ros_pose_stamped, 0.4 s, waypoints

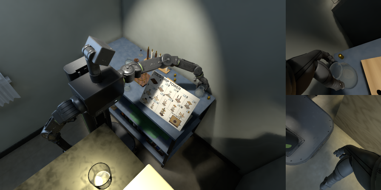R -49 -298 440, -62 8 -78, 78 0 -62, 81, tips 13 -10 103, 18 89 104, 3 90 105, -11 90 102, -24 88 86. L 394 768 871, 0 0 -100, -87 -49 0, 64, tips 13 -1 105, 20 -78 105, 5 -78 105, -9 -34 55, -18 -33 50. Base. Camera 688 -307 1952, -42 47 -78, 70 71 4
right_pose: {position: {x: -0.0487, y: -0.2981, z: 0.4396}, orientation: {x: -0.678, y: -0.656, z: 0.205, w: 0.260}}
right_gripper: {position: 0.0806}
right_thumb: {thumb_x: 0.0126, thumb_y: -0.0104, thumb_z: 0.1033}
right_index: {index_x: 0.0177, index_y: 0.0890, index_z: 0.1043}
right_middle: {middle_x: 0.0033, middle_y: 0.0897, middle_z: 0.1053}
right_ring: {ring_x: -0.0105, ring_y: 0.0899, ring_z: 0.1022}
right_little: {little_x: -0.0237, little_y: 0.0879, little_z: 0.0857}
left_pose: {position: {x: 0.3936, y: 0.7679, z: 0.8714}, orientation: {x: 0.863, y: -0.505, z: 0.000, w: 0.002}}
left_gripper: {position: 0.0642}
left_thumb: {thumb_x: 0.0128, thumb_y: -0.0010, thumb_z: 0.1047}
left_index: {index_x: 0.0197, index_y: -0.0779, index_z: 0.1054}
left_middle: {middle_x: 0.0052, middle_y: -0.0778, middle_z: 0.1052}
left_ring: {ring_x: -0.0086, ring_y: -0.0336, ring_z: 0.0553}
left_little: {little_x: -0.0180, little_y: -0.0328, little_z: 0.0501}
base: {forward: 0.0000, left: 0.0000, turn_left: 0.000}

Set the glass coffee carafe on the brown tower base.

right_pose: {position: {x: -0.0487, y: -0.2984, z: 0.4394}, orientation: {x: -0.678, y: -0.656, z: 0.205, w: 0.260}}
right_thumb: {thumb_x: 0.0125, thumb_y: -0.0103, thumb_z: 0.1033}
right_ring: {ring_x: -0.0106, ring_y: 0.0899, ring_z: 0.1022}
left_pose: {position: {x: 0.3941, y: 0.7677, z: 0.8644}, orientation: {x: 0.863, y: -0.505, z: -0.001, w: 0.002}}
left_gripper: {position: 0.0646}
left_thumb: {thumb_x: 0.0129, thumb_y: -0.0005, thumb_z: 0.1044}
left_middle: {middle_x: 0.0052, middle_y: -0.0780, middle_z: 0.1053}
left_ring: {ring_x: -0.0079, ring_y: -0.0338, ring_z: 0.0558}
left_little: {little_x: -0.0173, little_y: -0.0329, little_z: 0.0506}
